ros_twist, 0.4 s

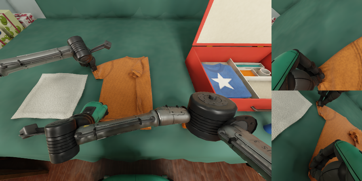R 436 155 15, 0 0 -100, 100 -2 0, 0, tips 16 44 122, 22 56 125, 6 52 123, -10 43 56, -22 42 51. L 713 226 20, 1 0 -100, -88 -47 -1, 0, tips 16 -51 122, 24 -53 126, 5 -44 123, -10 -41 58, -21 -40 53. Base. Head 0 27. Camera 295 0 435, 56 0 -83, 0 -100 0

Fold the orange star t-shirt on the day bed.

right_twist: {linear: {x: 0.000, y: 0.000, z: 0.000}, angular: {x: 0.00, y: 0.00, z: 0.00}}
right_gripper: {position: 0.000}
right_thumb: {thumb_x: 0.000, thumb_y: 0.000, thumb_z: 0.000}
right_index: {index_x: 0.000, index_y: 0.000, index_z: 0.000}
right_middle: {middle_x: 0.000, middle_y: 0.000, middle_z: 0.000}
right_ring: {ring_x: 0.000, ring_y: 0.000, ring_z: 0.000}
right_little: {little_x: 0.000, little_y: 0.000, little_z: 0.000}
left_twist: {linear: {x: -0.008, y: -0.007, z: 0.021}, angular: {x: 0.00, y: 0.00, z: 0.00}}
left_gripper: {position: 0.017}
left_thumb: {thumb_x: -0.009, thumb_y: 0.130, thumb_z: 0.045}
left_index: {index_x: 0.016, index_y: -0.095, index_z: 0.025}
left_middle: {middle_x: 0.006, middle_y: -0.091, middle_z: 0.027}
left_ring: {ring_x: 0.000, ring_y: 0.002, ring_z: 0.014}
left_little: {little_x: -0.001, little_y: -0.001, little_z: 0.007}
cmd_vel: {linear: {x: 0.000, y: 0.000}, angular: {z: 0.000}}
head: {pan: 0.00, tilt: 0.00}
